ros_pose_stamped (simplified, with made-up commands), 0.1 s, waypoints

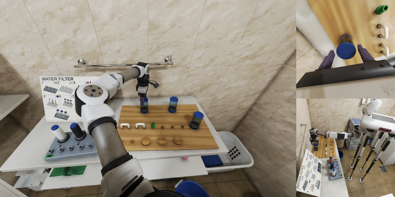R 800 261 935, -1 -1 -100, -98 -18 1, 72. Base. Head 20 39. Camera 250 29 1427, 73 27 -63, 34 -94 0
pose: {position: {x: 0.7995, y: 0.2610, z: 0.9348}, orientation: {x: 0.770, y: -0.639, z: -0.003, w: 0.006}}
gripper: {position: 0.0725}
base: {forward: 0.0000, left: 0.0000, turn_left: 0.000}
head: {pan: 0.351, tilt: 0.682}

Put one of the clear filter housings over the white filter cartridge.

pose: {position: {x: 0.7995, y: 0.2610, z: 0.9198}, orientation: {x: 0.768, y: -0.640, z: -0.002, w: 0.005}}
base: {forward: -0.0002, left: 0.0001, turn_left: 0.000}
